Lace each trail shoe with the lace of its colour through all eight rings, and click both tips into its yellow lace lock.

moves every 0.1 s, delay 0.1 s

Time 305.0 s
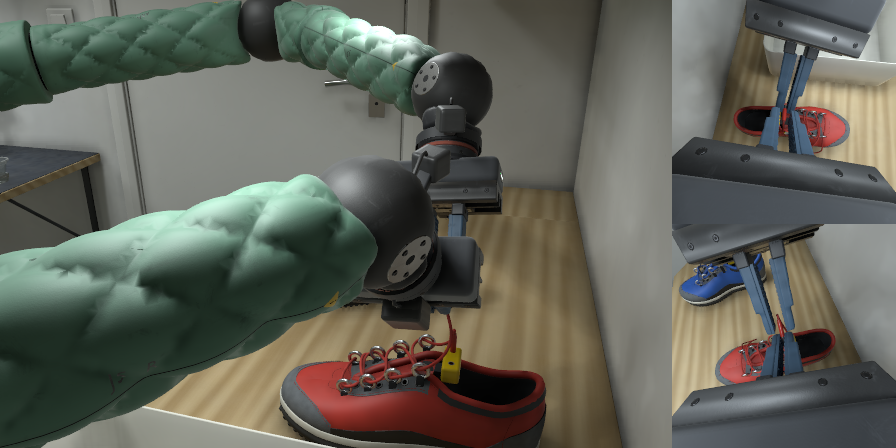C523 R519577373536567565592486464004e397539263 L520574376487576436408515536014e464520521

hold
hold
R499499501500500500510
hold
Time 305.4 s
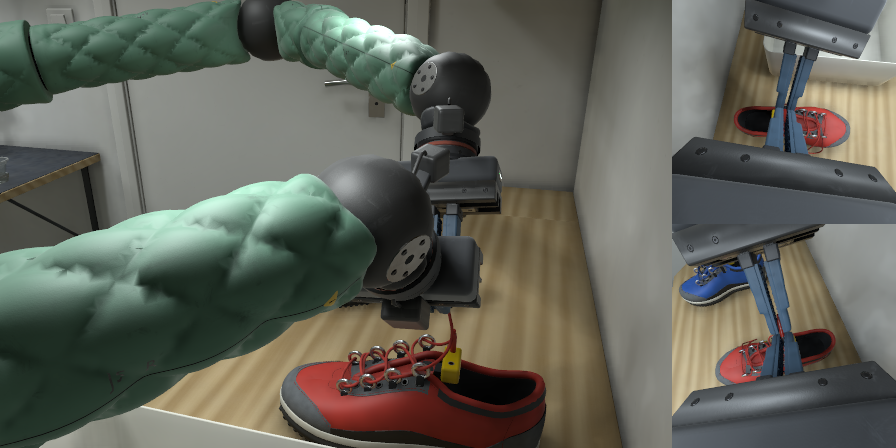C523 R519577373536567565592486464004e397539263 L520574376488576436408515536004e464519521

hold
R499498501
R499498500
R497499493499499501500
R495500483497498503540
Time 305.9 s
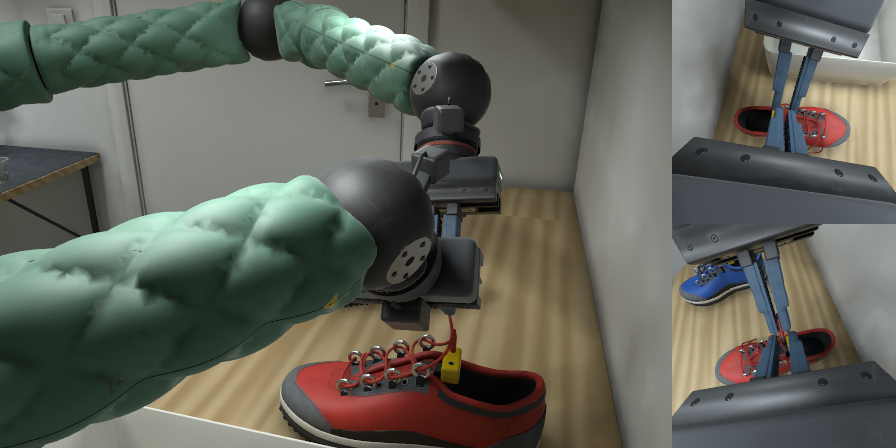C523 R519577373536567565592486464014e397539263 L520574376488576436408515536004e464519521

R494503469496498505540e498500498 L499499501501499500500
R493506459495497507540 L500500501503499500500
R493508453493497508500 L500502499509499498500e504489478
R494508453493496508500 L501504497515498497500
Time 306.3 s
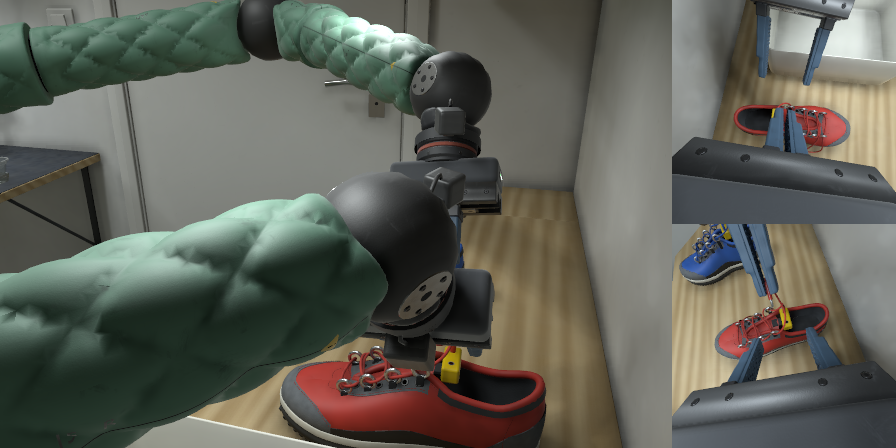C523 R517580358527574562595492468060e393539260 L520575376489578439408514535004e464519520

R494508456494497507500 L501507496520496496500
R495508464494497507500 L502510498523496495500
R497503478 L503507498524496495500e500471444
R499500491498499502500 L502506498525495496500
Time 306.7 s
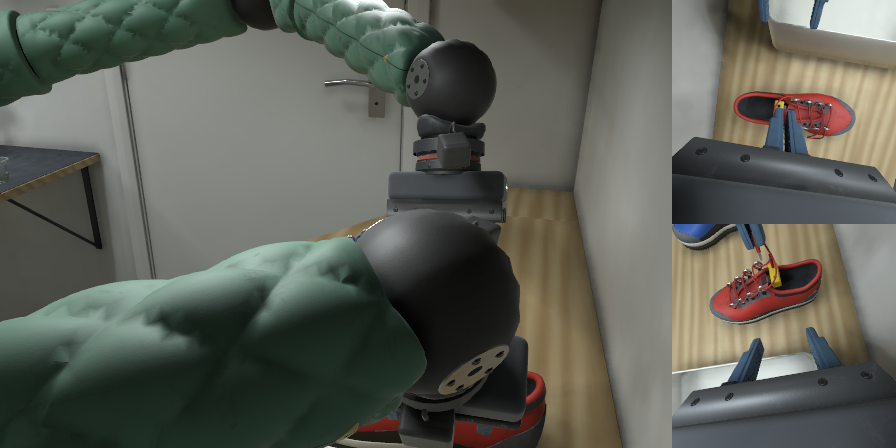C523 R515583340516581556596500473060e389538258 L521578374496594465407509534004e464505506

R499499498 L502505498525495496500
L502506498525496496500
L502505498524496496500
L501505497522496496500
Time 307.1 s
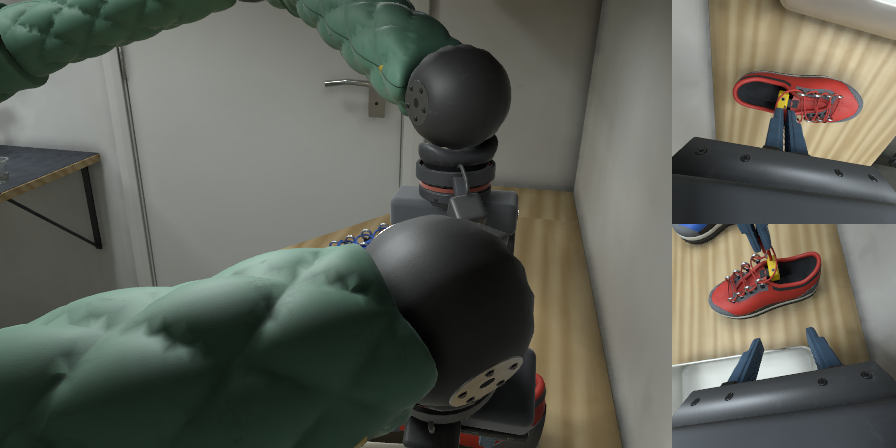C523 R514584338515582556597500474060e389538258 L523582372504600502405503530004e461494483

L500506498517497497500
L499507499512498498500
R499498502 L500506501
L499504502502500500500
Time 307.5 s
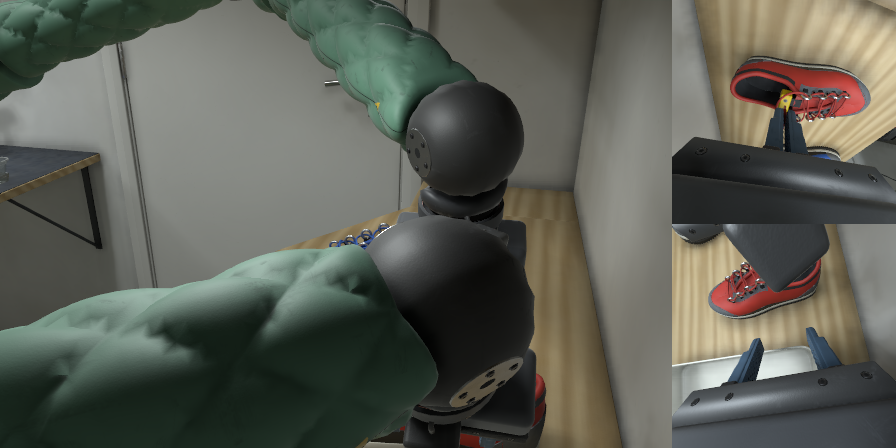C523 R514584338515582556597500474060e389538258 L523585371507597525404500526004e458492465

L499501502
hold
hold
L499499501
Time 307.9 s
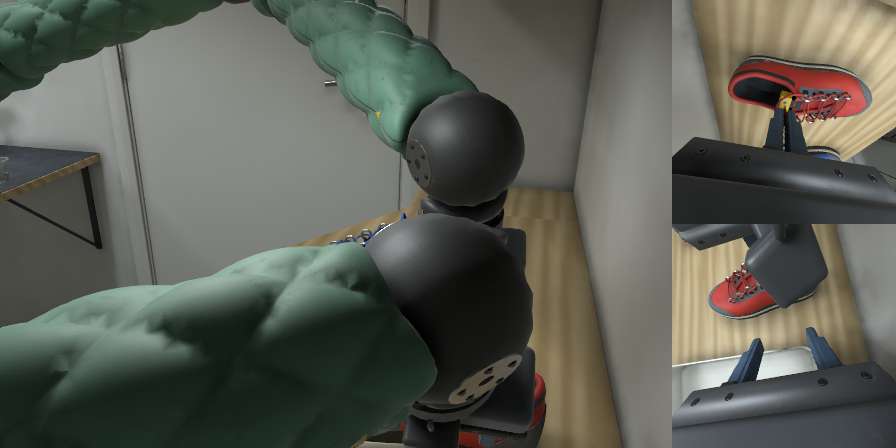C523 R514584338515582556597500474060e389538258 L523586371507596525404500527004e458493463

hold
hold
L499498502
R499498502 L499498502
hold
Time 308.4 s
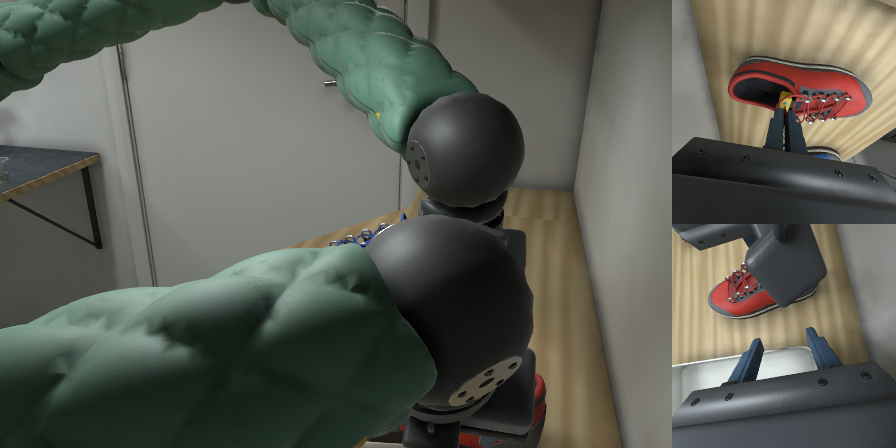C523 R514584338515582556597500474060e389538258 L523586371507596525404500527004e458493463

hold
hold
L499499502
L499500501
L499502501500500499500
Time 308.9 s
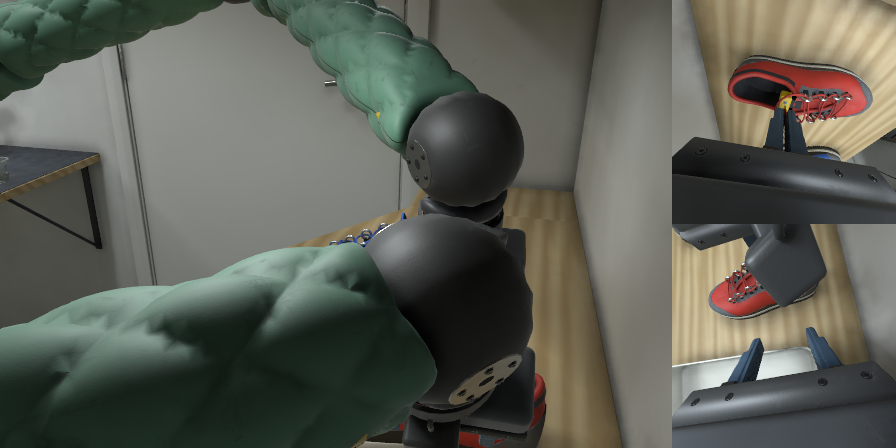C523 R514584339515582556597500474060e389538258 L523587371507596525404500527004e458493463

L499503501
L499503501
L499504501
L499504501
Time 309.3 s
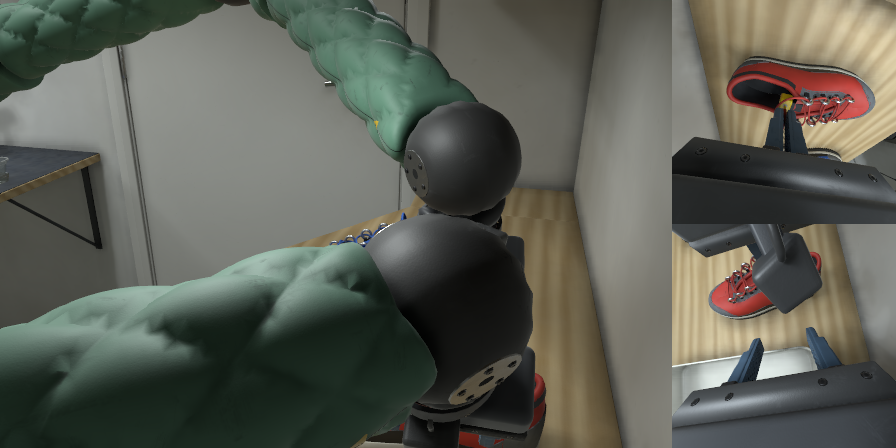C523 R514584339515582556597500474060e389538258 L523588371508596525404501527004e459494463

L499505502e502512487
R500498501 L500507502e501512488
L500507503501500500500e503516490
L500508503e503516491
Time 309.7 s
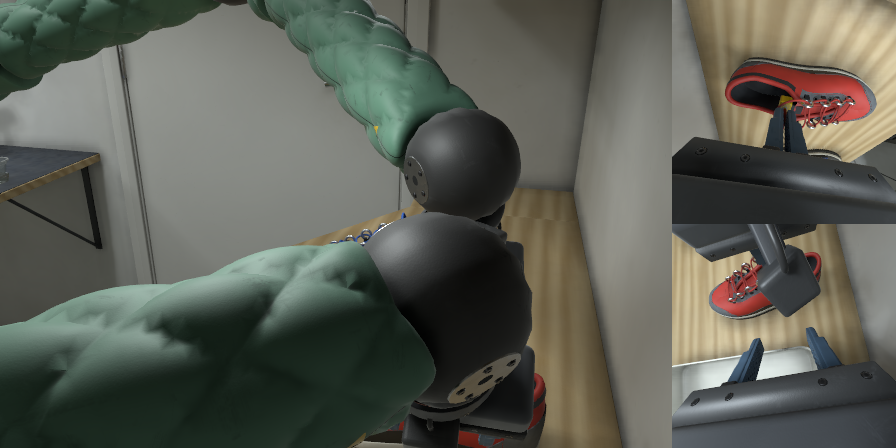C523 R514584339515582556597500474060e390538258 L523590371508596526404501527004e458494462

L500509503
hold
L500505503
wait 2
L500504503
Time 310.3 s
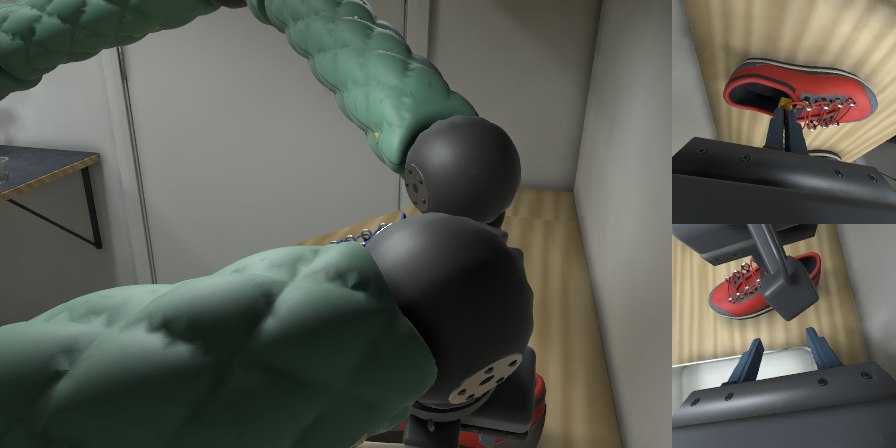C523 R514584339515582556597500474060e390538258 L523591371507596526404500527004e459495461

L500502503
L500500502
L500497502
L499496502
L499494501
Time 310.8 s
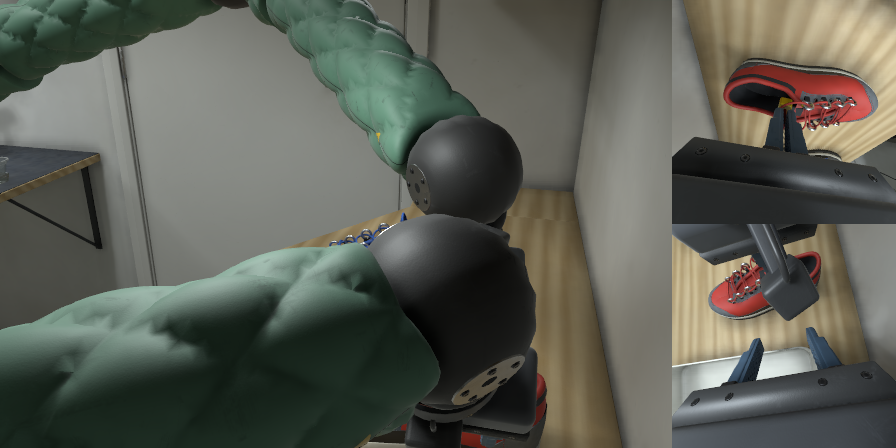C523 R515584339515582556597500474060e390538258 L524591371507596526404500526004e459495462

L498494501
hold
hold
hold
